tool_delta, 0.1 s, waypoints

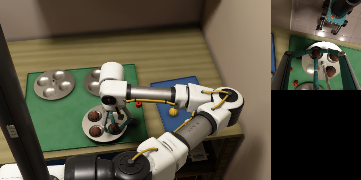R -72 1108 748, 0 100 0, -99 0 17, 32, tips 0 -22 199, 19 11 199, -20 12 199. Base. Camera 1164, 0 76 65, 100 -1 0

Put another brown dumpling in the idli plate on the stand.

R495493465500500500503t500497500i502502500m499500500 B500500500
